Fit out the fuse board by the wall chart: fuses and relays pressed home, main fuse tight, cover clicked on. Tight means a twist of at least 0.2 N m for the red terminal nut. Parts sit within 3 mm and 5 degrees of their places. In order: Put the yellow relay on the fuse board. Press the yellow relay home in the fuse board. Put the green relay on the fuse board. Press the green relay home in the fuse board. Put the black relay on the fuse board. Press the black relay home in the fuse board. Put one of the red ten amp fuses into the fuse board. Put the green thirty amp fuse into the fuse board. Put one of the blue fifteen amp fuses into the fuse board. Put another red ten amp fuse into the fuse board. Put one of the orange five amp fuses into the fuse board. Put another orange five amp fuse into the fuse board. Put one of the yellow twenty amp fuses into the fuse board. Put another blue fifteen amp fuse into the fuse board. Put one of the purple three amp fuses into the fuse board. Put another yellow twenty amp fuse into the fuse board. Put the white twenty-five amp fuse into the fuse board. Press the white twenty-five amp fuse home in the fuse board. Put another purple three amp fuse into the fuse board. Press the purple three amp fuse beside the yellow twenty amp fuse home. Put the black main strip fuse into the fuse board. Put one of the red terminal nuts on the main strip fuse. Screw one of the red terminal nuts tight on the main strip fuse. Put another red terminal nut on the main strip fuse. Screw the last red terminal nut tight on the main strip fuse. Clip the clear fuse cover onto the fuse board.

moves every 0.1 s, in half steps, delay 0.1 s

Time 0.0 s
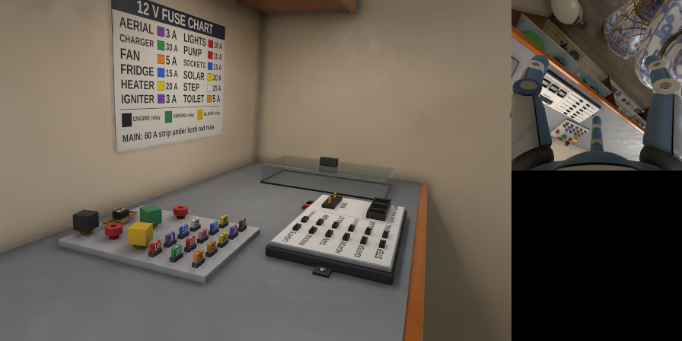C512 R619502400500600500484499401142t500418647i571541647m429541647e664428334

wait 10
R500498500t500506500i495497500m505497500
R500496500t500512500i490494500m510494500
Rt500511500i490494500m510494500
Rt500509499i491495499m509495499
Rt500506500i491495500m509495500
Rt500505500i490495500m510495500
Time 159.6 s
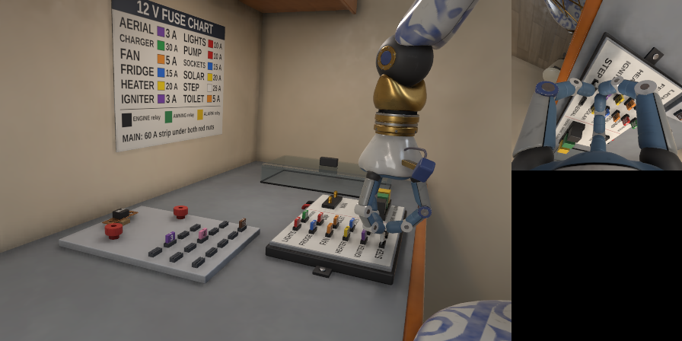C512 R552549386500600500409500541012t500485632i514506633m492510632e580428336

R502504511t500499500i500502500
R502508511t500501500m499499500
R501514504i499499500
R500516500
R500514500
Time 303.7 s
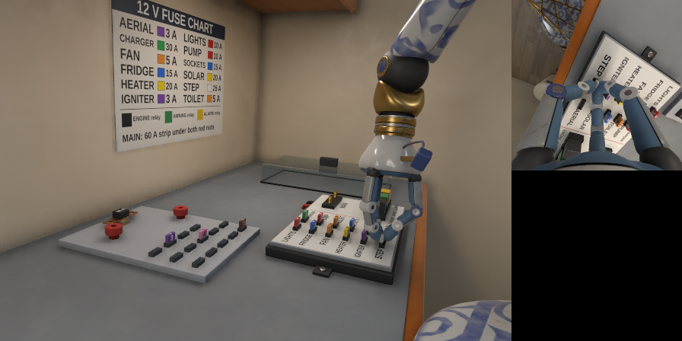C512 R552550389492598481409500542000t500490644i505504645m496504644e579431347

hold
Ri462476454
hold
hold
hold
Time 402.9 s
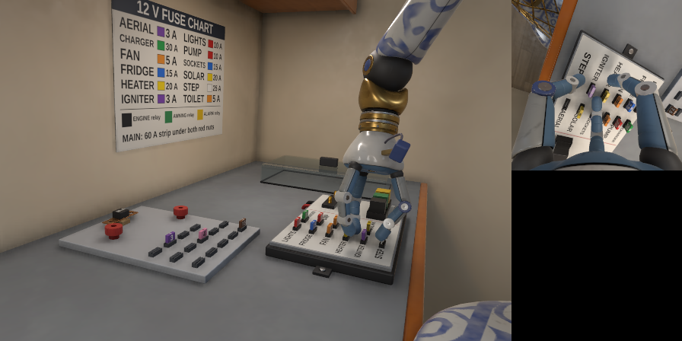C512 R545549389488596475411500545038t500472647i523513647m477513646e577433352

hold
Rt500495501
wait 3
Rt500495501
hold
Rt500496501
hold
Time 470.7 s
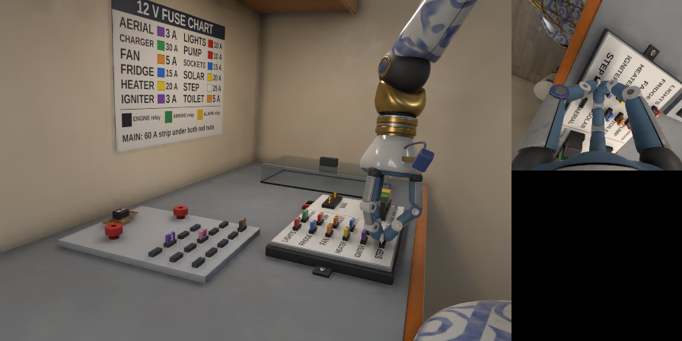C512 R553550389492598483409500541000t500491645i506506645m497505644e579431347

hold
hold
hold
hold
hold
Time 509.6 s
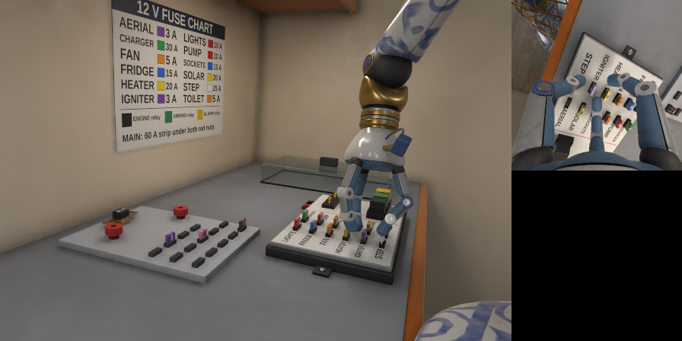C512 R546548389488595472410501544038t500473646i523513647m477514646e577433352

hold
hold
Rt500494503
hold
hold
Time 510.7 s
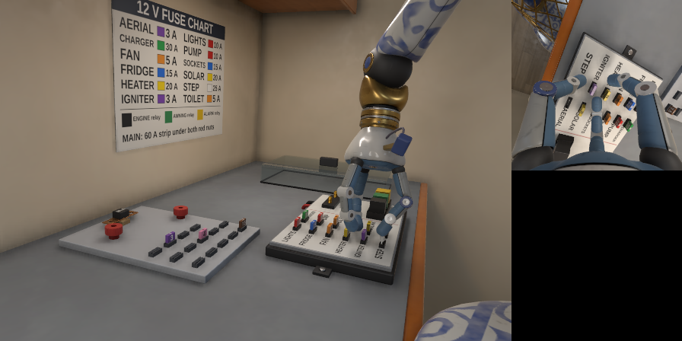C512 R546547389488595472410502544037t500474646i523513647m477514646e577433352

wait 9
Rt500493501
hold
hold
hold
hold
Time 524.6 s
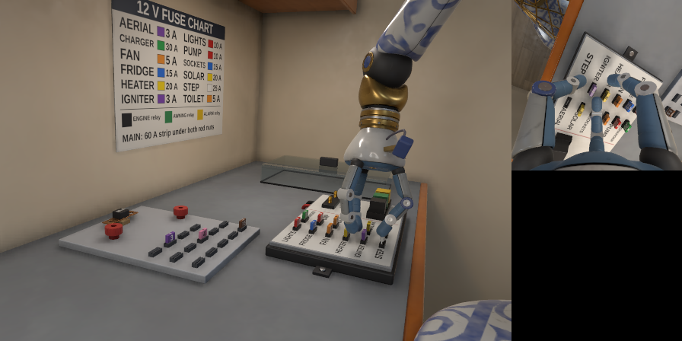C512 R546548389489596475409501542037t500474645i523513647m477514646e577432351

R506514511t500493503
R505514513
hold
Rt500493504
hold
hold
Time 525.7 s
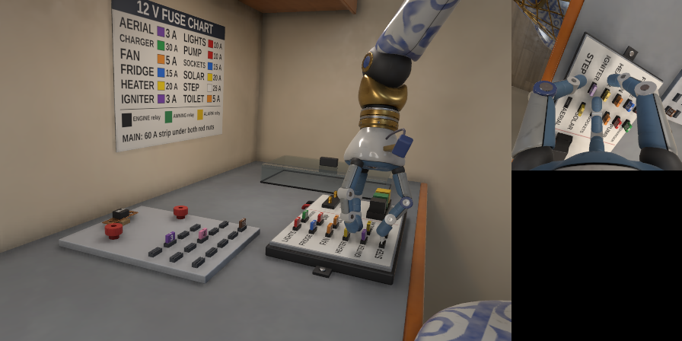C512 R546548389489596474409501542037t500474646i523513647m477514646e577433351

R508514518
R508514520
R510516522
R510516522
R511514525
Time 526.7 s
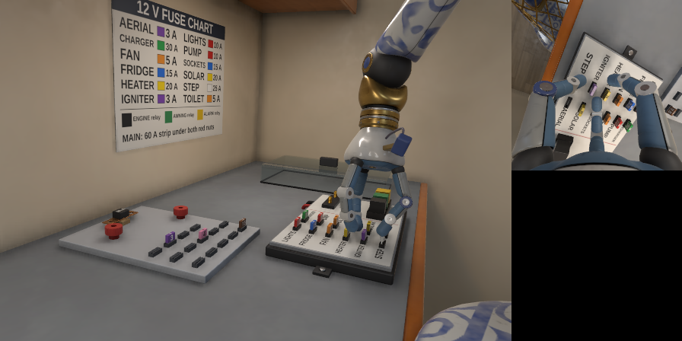C512 R546547389488595472410502544037t500474647i523513647m477514646e577433352

hold
hold
Rt500492502
hold
hold
R515514534
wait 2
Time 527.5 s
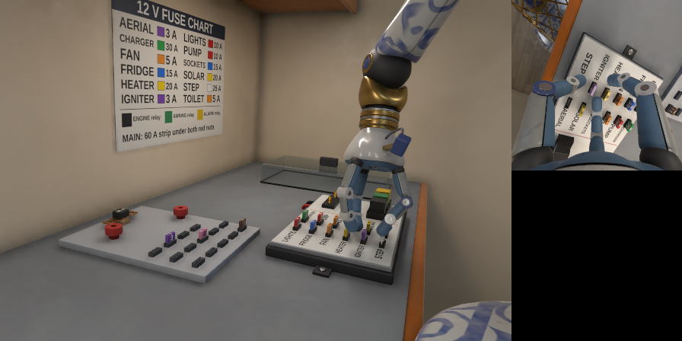C512 R546548389488595472411502545038t500473646i523513647m477514646e577433353

hold
Rt500493503
hold
hold
hold
Rt500493502
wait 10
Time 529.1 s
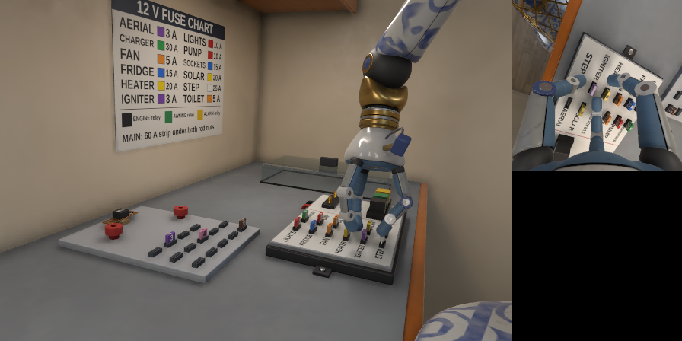C512 R546548389488595472411502545038t500474646i523513647m477514646e577433353

hold
hold
hold
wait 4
Rt500494503
hold
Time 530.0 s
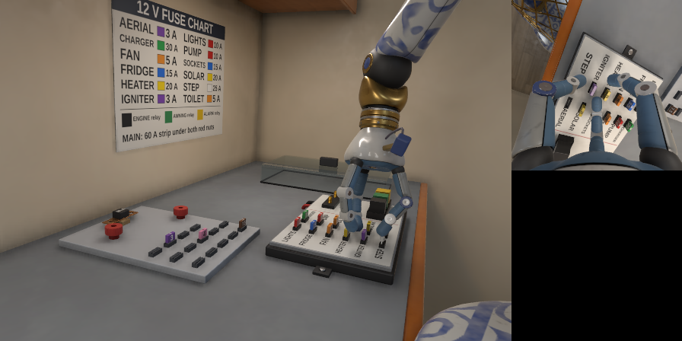C512 R546548389488595472411502545038t500474646i523513647m477514646e577433353

hold
hold
hold
Rt500493502
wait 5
Rt500494502
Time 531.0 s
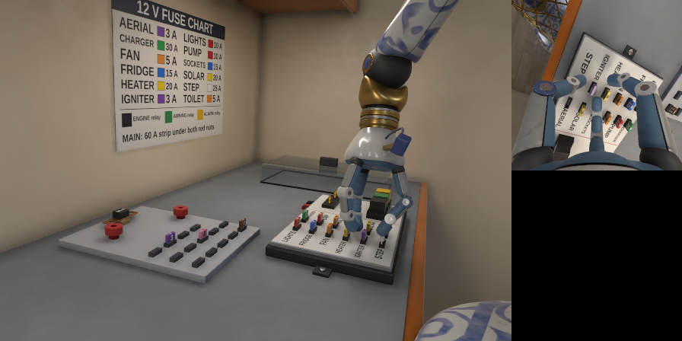C512 R546548389488595472411502545037t500474646i523513647m477514646e577433353

hold
hold
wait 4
Rt500493502
hold
hold
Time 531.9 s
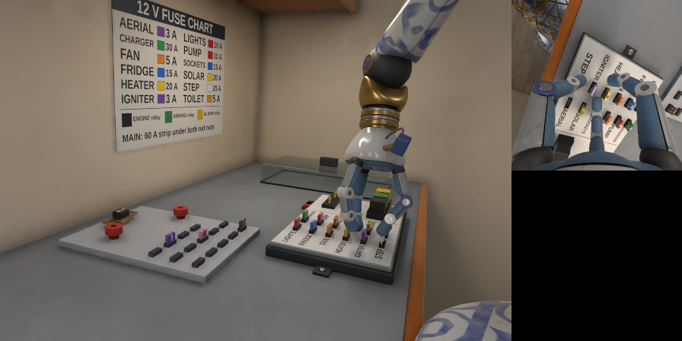C512 R546548389488595472411502545037t500474646i523513647m477514646e577433353

hold
hold
hold
hold
hold
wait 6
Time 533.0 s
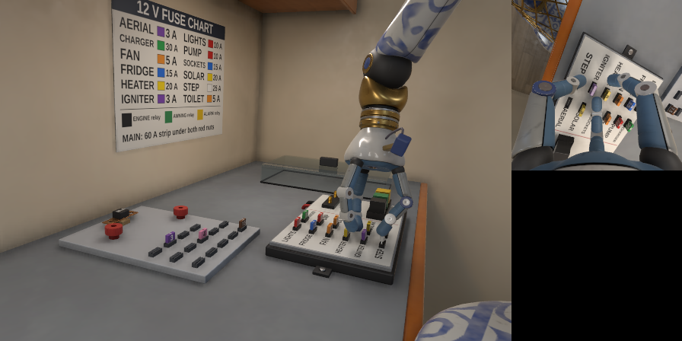C512 R546548389488595472411502545037t500474646i523513647m477514646e577433353

hold
hold
Rt500494503
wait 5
Rt500493502
hold
hold
hold
hold
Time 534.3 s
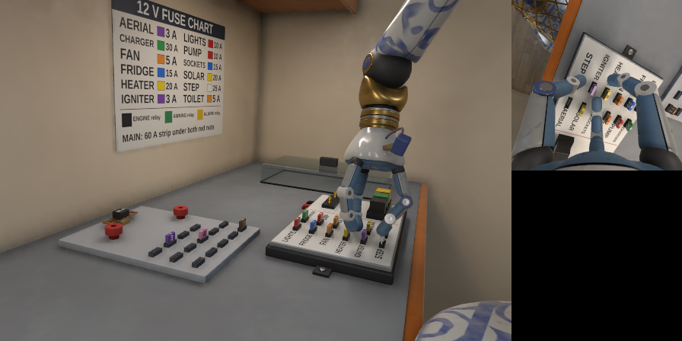C512 R546548389488595472411502545037t500474646i523513647m477514646e577433353

hold
hold
hold
hold
hold
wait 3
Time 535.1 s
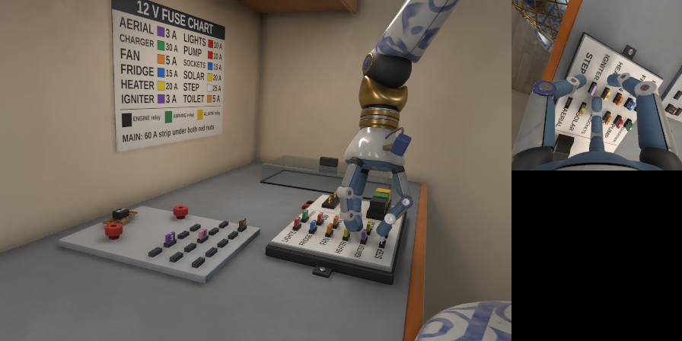C512 R546548389488595472411502545037t500474646i523513647m477514646e577433353

hold
hold
hold
hold
hold
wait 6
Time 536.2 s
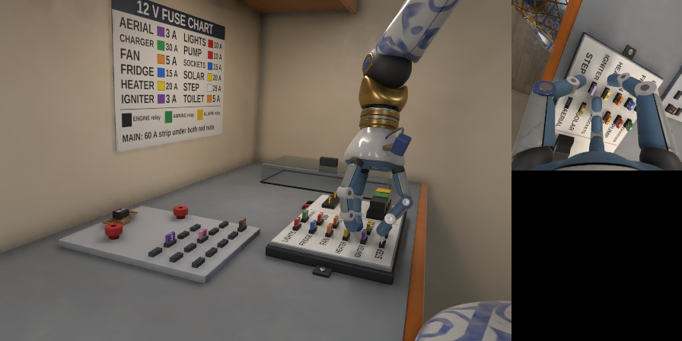C512 R546548389488595472411502545037t500474646i523513647m477514646e577433353

hold
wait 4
Rt500494502
hold
hold
hold
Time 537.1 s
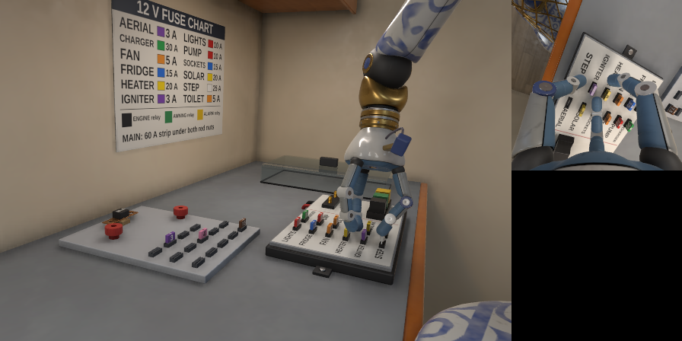C512 R546548389488595472411502545037t500474646i523513647m477514646e577433353

hold
hold
hold
hold
hold
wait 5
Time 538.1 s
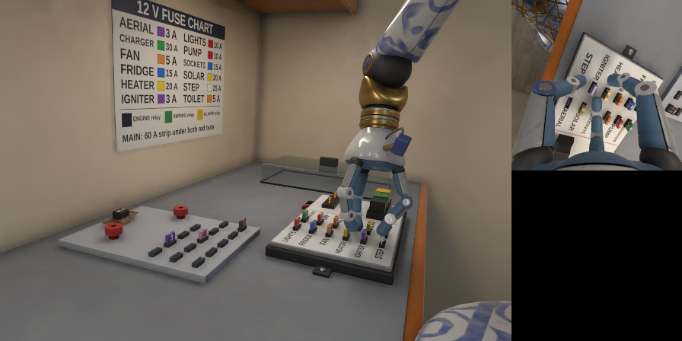C512 R546548389488595472411502545037t500474646i523513647m477514646e577433353

hold
hold
R515512534
R515510534
hold
Rt500494503
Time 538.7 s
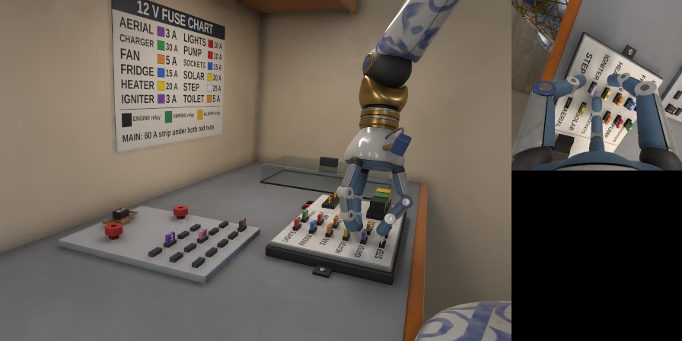C512 R546547389488595472411502545038t500473646i523513647m477514646e577433353

hold
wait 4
Rt500494501
hold
hold
R515510534
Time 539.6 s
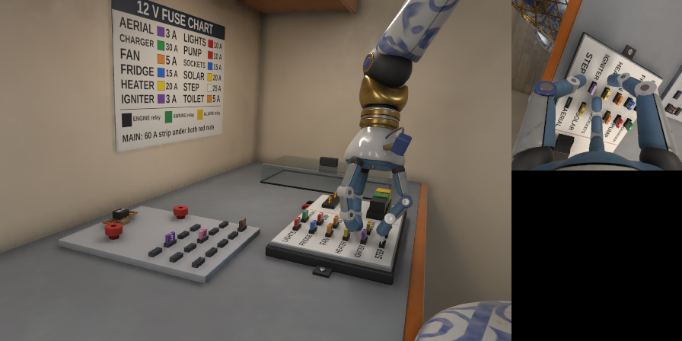C512 R546547389488595472411502545038t500474647i523513647m477514646e577433353

R515508534
hold
hold
hold
hold
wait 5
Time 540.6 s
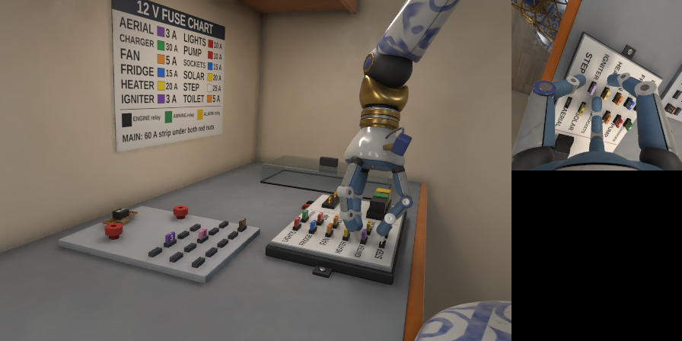C512 R546547390487595472411501545038t500473647i523513647m477514646e577433353

Rt500495501
hold
hold
hold
hold
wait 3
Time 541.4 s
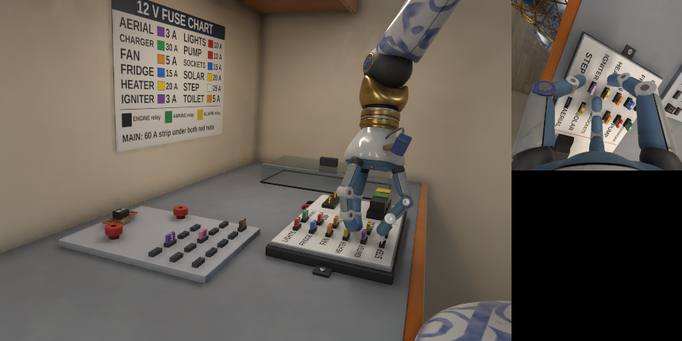C512 R546547390487595472411501545038t500473646i523513647m477514646e577433353

Rt500496502
hold
hold
R515508534
hold
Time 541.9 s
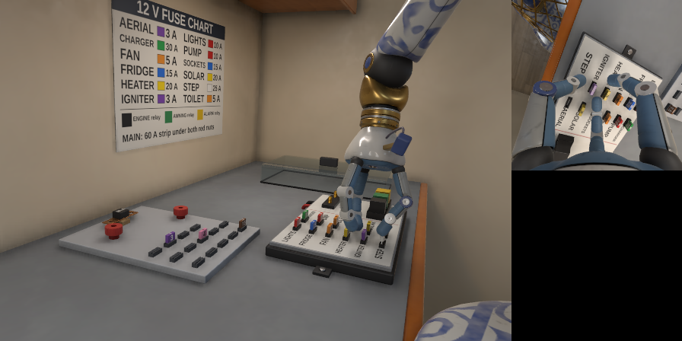C512 R546547390488595472411501545038t500473647i523513647m477514646e577433353

hold
Rt500496501
hold
hold
hold
Rt500496501
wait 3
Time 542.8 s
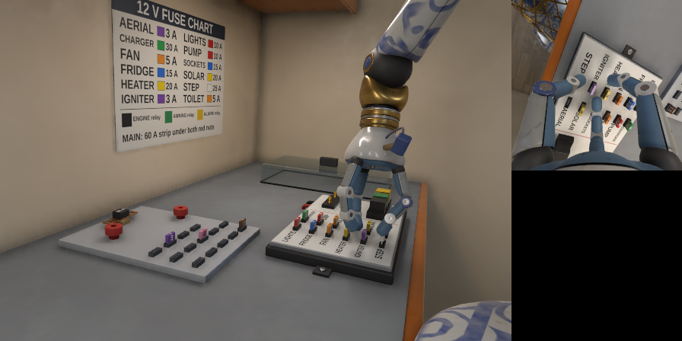C512 R546547390488595472411501545038t500473647i523513647m477514646e577433353

hold
hold
hold
hold
Rt500497501
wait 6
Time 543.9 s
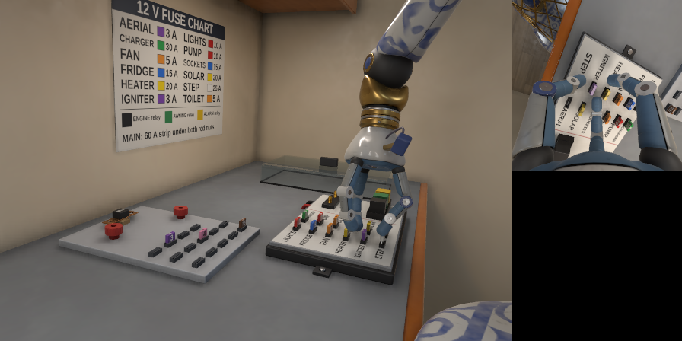C512 R546547389488595472411501545038t500473646i523513647m477514646e577433353

hold
hold
hold
hold
hold
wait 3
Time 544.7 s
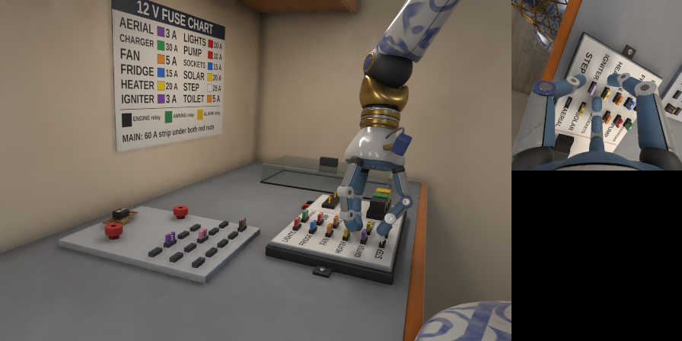C512 R546547390487595472411501545038t500473646i523513647m477514646e577433353

hold
hold
hold
hold
hold
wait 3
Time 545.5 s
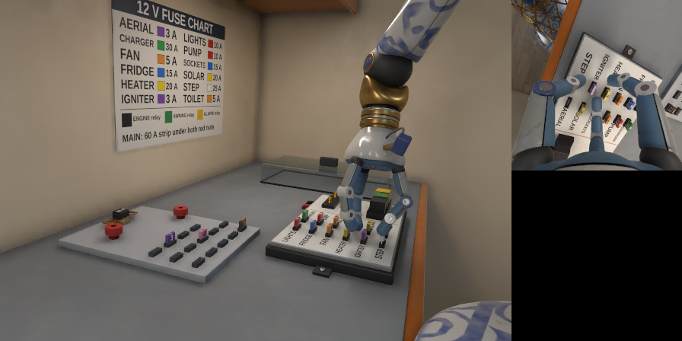C512 R546547390487595472411501545038t500473646i523513647m477514646e577433353

hold
hold
hold
hold
hold
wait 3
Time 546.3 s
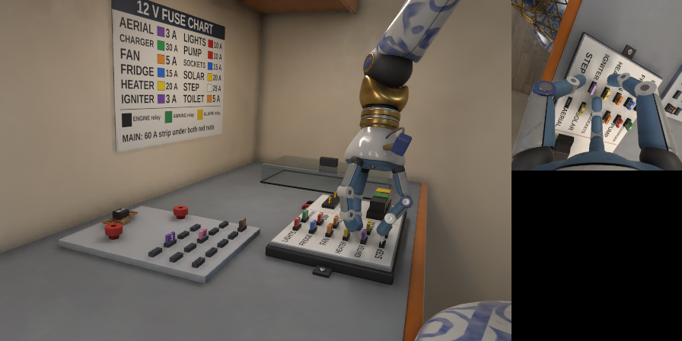C512 R546547390487595472411501545038t500473646i523513647m477514646e577433353

Rt500497501
hold
hold
hold
hold
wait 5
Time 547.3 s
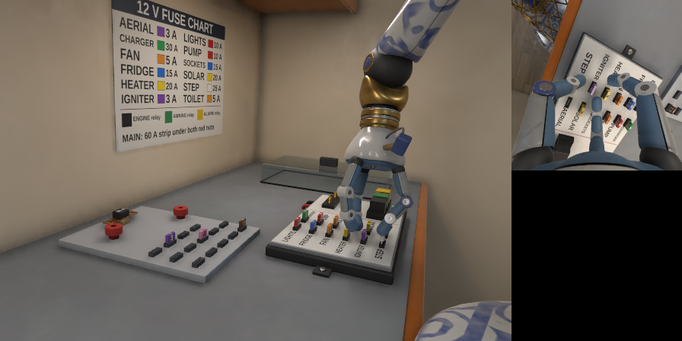C512 R546547389488595472411501545038t500473646i523513647m477514646e577433353

hold
hold
hold
hold
hold
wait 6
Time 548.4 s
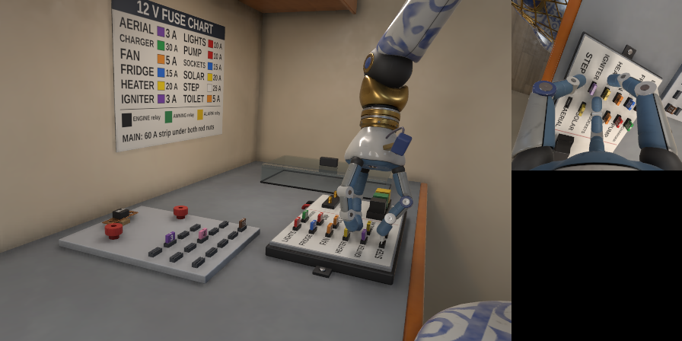C512 R546547390487595472411501545038t500473646i523513647m477514646e577433353

hold
hold
Rt500498501
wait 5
Rt500497500
hold
hold
R515506534
R515504534
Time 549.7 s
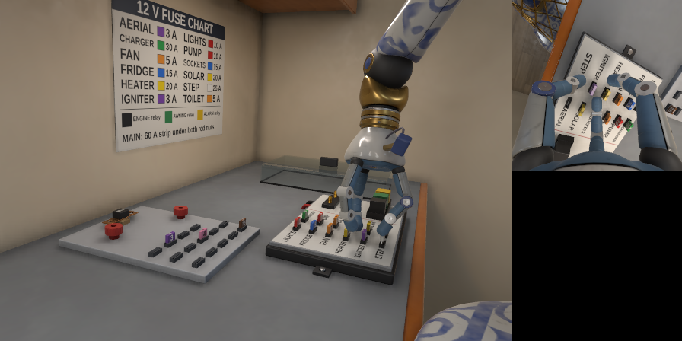C512 R546547389487595472411501545038t500473646i523513647m477514646e577433353

Rt500498501
hold
R515504534t500498501
R515504534
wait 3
R515504534
hold
R515502534
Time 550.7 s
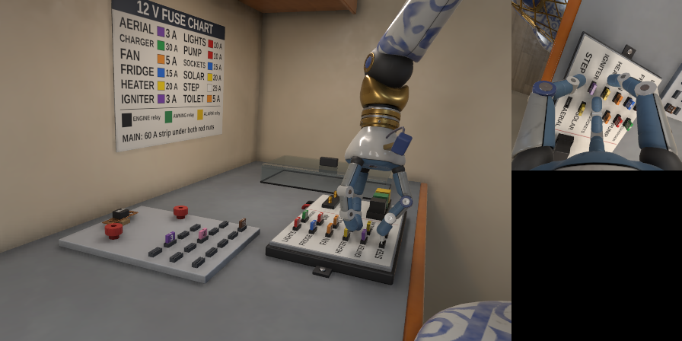C512 R546547390487595472411501545038t500473647i523513647m477514646e577433352

Rt500499500
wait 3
R515500534
hold
hold
R515500534
Rt500501500
hold
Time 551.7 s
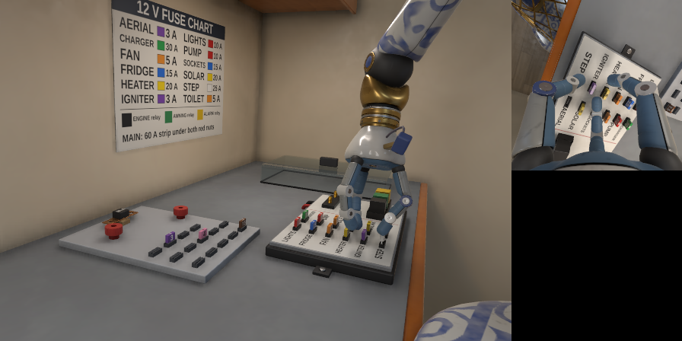C512 R546547390487595472411501545039t500472647i523513647m477514646e577433352

Rt500501499
R515500534
hold
Rt500502499
hold
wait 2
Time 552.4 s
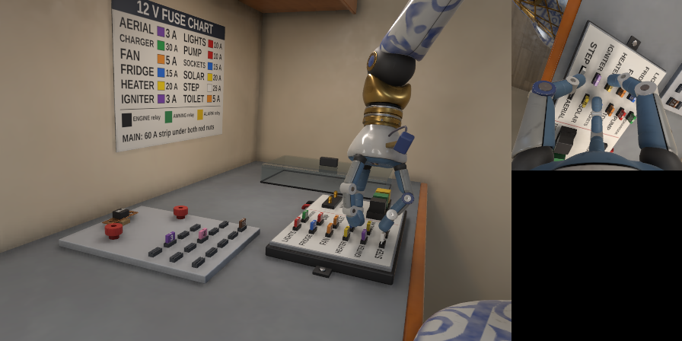C512 R548547395487596474410499543038t500473646i523513647m477514646e578433353

Rt500499500
hold
hold
hold
hold
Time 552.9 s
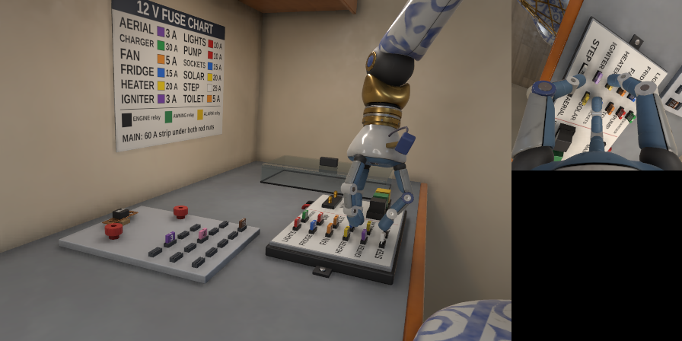C512 R548547394488596475409499541038t500473646i523513647m477514646e578433353

hold
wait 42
R499494494498500502500
R497488487
R492490478498500502500
R488498471
